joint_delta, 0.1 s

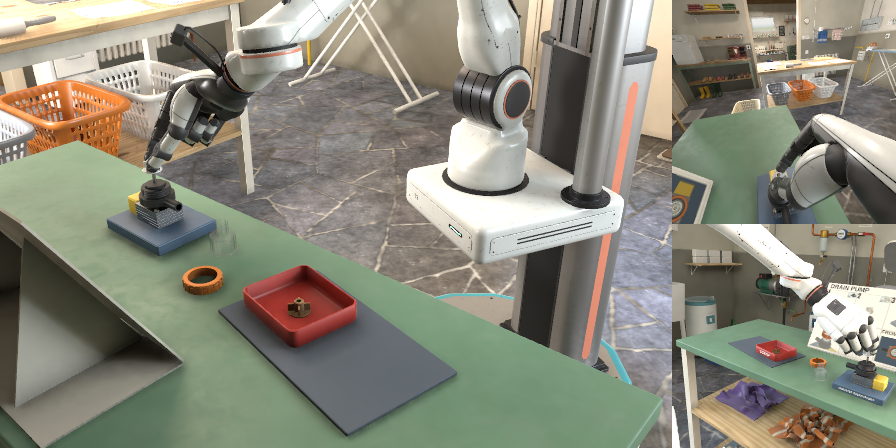R joints -16 12 108 -78 67 137, 694 -4 915, 61 -3 -79, -5 -100 0, 1, tips 21 48 176, 23 77 178, 9 64 89, -14 60 80, -31 60 73. Torso joints 350. Camera 798 1101 1355, -31 -82 -47, -93 36 -2

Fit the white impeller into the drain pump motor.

R500501502499498504499t501514496i502487495m500500500r500500500l500500500
